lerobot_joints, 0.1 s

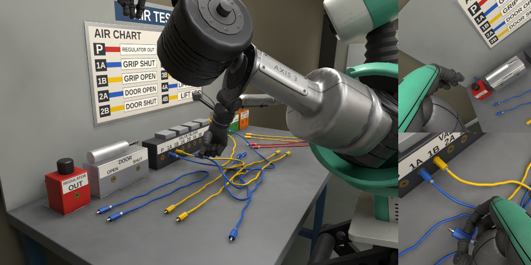R joints 88 32 -81 105 -121 91 -32, 533 -20 64, 17 54 -82, 38 -81 -45, 1, tips 19 35 106, 19 57 108, 7 45 63, -10 43 56, -22 42 51. L joints 132 46 -61 86 84 -115 38, 470 239 487, 0 0 -100, -100 0 0, 96, tips 15 12 123, 21 -106 124, 4 -106 125, -13 -107 122, -28 -104 102. Torso joints 199. Base. Camera 39 727 404, 54 -80 -27, -83 -56 0
{"right_j1.pos": 88.3, "right_j2.pos": 31.5, "right_j3.pos": -81.1, "right_j4.pos": 105.5, "right_j5.pos": -120.8, "right_j6.pos": 91.4, "right_j7.pos": -31.6, "right_grip.pos": 1, "right_thumb_x.pos": 18.9, "right_thumb_y.pos": 34.9, "right_thumb_z.pos": 105.7, "right_index_x.pos": 18.6, "right_index_y.pos": 56.8, "right_index_z.pos": 107.8, "right_middle_x.pos": 6.8, "right_middle_y.pos": 45.1, "right_middle_z.pos": 62.8, "right_ring_x.pos": -10.1, "right_ring_y.pos": 43.1, "right_ring_z.pos": 55.6, "right_little_x.pos": -22.1, "right_little_y.pos": 42.3, "right_little_z.pos": 50.6, "left_j1.pos": 132.0, "left_j2.pos": 45.8, "left_j3.pos": -60.9, "left_j4.pos": 85.6, "left_j5.pos": 84.0, "left_j6.pos": -114.9, "left_j7.pos": 37.5, "left_grip.pos": 100, "left_thumb_x.pos": 15.0, "left_thumb_y.pos": 12.0, "left_thumb_z.pos": 123.1, "left_index_x.pos": 21.1, "left_index_y.pos": -105.7, "left_index_z.pos": 124.2, "left_middle_x.pos": 4.0, "left_middle_y.pos": -106.2, "left_middle_z.pos": 125.3, "left_ring_x.pos": -12.6, "left_ring_y.pos": -106.9, "left_ring_z.pos": 121.5, "left_little_x.pos": -28.1, "left_little_y.pos": -104.4, "left_little_z.pos": 102.2, "t1.pos": 198.7, "forward.pos": 0.0, "left.pos": 0.0, "turn_left.pos": 0.0}

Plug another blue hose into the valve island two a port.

{"right_j1.pos": 87.0, "right_j2.pos": 34.8, "right_j3.pos": -78.9, "right_j4.pos": 103.5, "right_j5.pos": -119.5, "right_j6.pos": 90.7, "right_j7.pos": -27.0, "right_grip.pos": 0, "right_thumb_x.pos": 20.9, "right_thumb_y.pos": 57.1, "right_thumb_z.pos": 91.1, "right_index_x.pos": 23.6, "right_index_y.pos": 34.9, "right_index_z.pos": 92.0, "right_middle_x.pos": 6.8, "right_middle_y.pos": 44.4, "right_middle_z.pos": 62.6, "right_ring_x.pos": -10.2, "right_ring_y.pos": 43.3, "right_ring_z.pos": 55.5, "right_little_x.pos": -21.7, "right_little_y.pos": 42.3, "right_little_z.pos": 50.5, "left_j1.pos": 132.1, "left_j2.pos": 45.8, "left_j3.pos": -60.9, "left_j4.pos": 85.6, "left_j5.pos": 84.0, "left_j6.pos": -115.0, "left_j7.pos": 37.5, "left_grip.pos": 100, "left_thumb_x.pos": 15.0, "left_thumb_y.pos": 12.0, "left_thumb_z.pos": 123.1, "left_index_x.pos": 21.1, "left_index_y.pos": -105.7, "left_index_z.pos": 124.2, "left_middle_x.pos": 4.0, "left_middle_y.pos": -106.2, "left_middle_z.pos": 125.3, "left_ring_x.pos": -12.6, "left_ring_y.pos": -106.9, "left_ring_z.pos": 121.5, "left_little_x.pos": -28.1, "left_little_y.pos": -104.4, "left_little_z.pos": 102.2, "t1.pos": 198.8, "forward.pos": 0.2, "left.pos": 0.0, "turn_left.pos": 0.0}
